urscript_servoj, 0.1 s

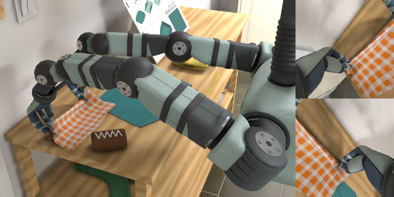R joints 106 -14 23 22 44 -54 -25, 675 -68 835, -27 0 -96, 96 -2 -27, 0, tips 12 29 104, 18 39 105, 3 38 106, -10 39 103. L joints 117 -6 15 46 20 -48 -8, 673 112 837, -28 -1 -96, -96 1 28, 0, tips 13 -33 105, 19 -42 105, 3 -38 105, -10 -38 102. Torso joints 563. Base. Camera 30 821 1502, 35 -77 -53, -92 -40 -2
servoj([1.8500, -0.2504, 0.3979, 0.3827, 0.7759, -0.9373, -0.4434]) # right
rq_move(255) # right
set_thumb([0.012, 0.029, 0.104]) # right
set_index([0.018, 0.039, 0.105]) # right
set_middle([0.003, 0.038, 0.106]) # right
set_ring([-0.010, 0.039, 0.103]) # right
servoj([2.0446, -0.1108, 0.2538, 0.8018, 0.3517, -0.8429, -0.1364]) # left
rq_move(255) # left
set_thumb([0.013, -0.033, 0.105]) # left
set_index([0.019, -0.042, 0.105]) # left
set_middle([0.003, -0.038, 0.105]) # left
set_ring([-0.010, -0.038, 0.102]) # left
set_torso([0.563])
set_base([0.000, 0.000, 0.0000])

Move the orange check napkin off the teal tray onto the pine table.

servoj([1.8085, -0.2679, 0.2839, 0.3079, 0.6624, -1.0302, -0.3536]) # right
set_thumb([0.018, 0.065, 0.085]) # right
set_index([0.014, 0.019, 0.093]) # right
set_middle([0.005, 0.027, 0.098]) # right
servoj([2.0106, -0.1207, 0.2371, 0.7379, 0.3459, -0.8697, -0.1387]) # left
set_thumb([0.018, -0.068, 0.084]) # left
set_index([0.014, -0.019, 0.092]) # left
set_middle([0.005, -0.027, 0.098]) # left
set_ring([-0.010, -0.039, 0.102]) # left
set_base([0.000, 0.000, 0.0001])
